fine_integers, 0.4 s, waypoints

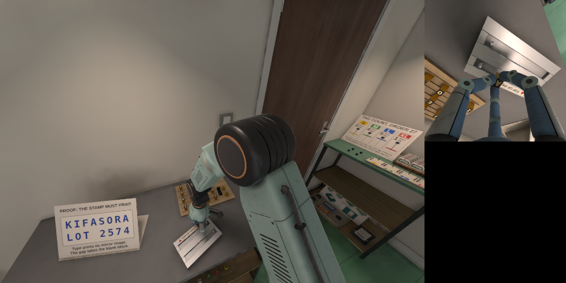R 407 100 60, -2 2 -100, -36 93 3, 11, tips 0 -6 145, 15 8 146, -16 8 146. Base. Camera 54 178 726, 80 -31 -52, -36 -93 0
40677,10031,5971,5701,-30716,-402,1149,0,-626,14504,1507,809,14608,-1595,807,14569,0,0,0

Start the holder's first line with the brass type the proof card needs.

40603,10035,4104,5749,-30659,-446,6,0,-26,14204,207,109,13908,-442,272,14003,-7,3,0
